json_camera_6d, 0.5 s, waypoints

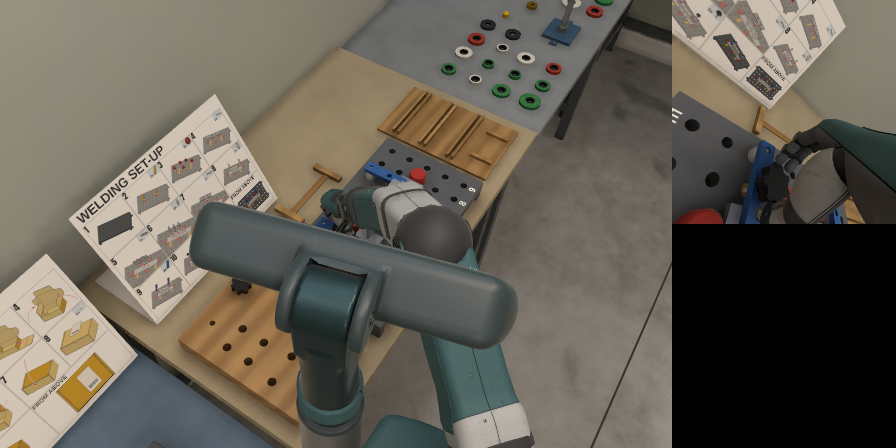R 13 1 1393, 18 50 85, -53 -68 51, 48, tips 15 15 124, 24 78 125, 6 79 125. Base. Camera 2050, 0 -60 -80
{"arm": {"position": [0.013, 0.001, 1.393], "rotation": [-0.832, 0.536, -0.143, -0.527, -0.681, 0.508], "gripper": 0.048, "thumb": [0.015, 0.015, 0.124], "index": [0.024, 0.078, 0.125], "middle": [0.006, 0.079, 0.125]}, "base": [0.000, 0.000, 0.000]}

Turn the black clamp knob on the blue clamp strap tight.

{"arm": {"position": [0.012, 0.002, 1.393], "rotation": [-0.803, 0.581, -0.134, -0.563, -0.665, 0.491], "gripper": 0.039, "thumb": [0.015, 0.020, 0.124], "index": [0.024, 0.073, 0.125], "middle": [0.006, 0.075, 0.125]}, "base": [0.000, 0.000, 0.000]}
